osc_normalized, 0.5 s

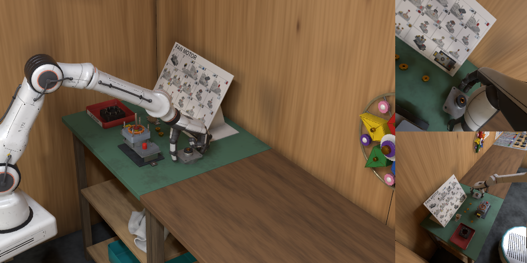R 726 -167 31, 2 -1 -100, 99 -17 3, 93, tips 21 9 177, 34 124 178, 9 123 178, -14 57 94, -30 55 85. Camera -601 -1577 1217, 61 62 -49, 72 -69 2

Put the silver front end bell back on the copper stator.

[0.000, 0.000, 0.000, 0.000, 0.000, 0.000, -0.15, 0.001, 0.040, 0.000, -0.001, -0.051, 0.000, -0.001, -0.056, 0.000, 0.000, 0.000, 0.000, 0.000, 0.000, 0.000]
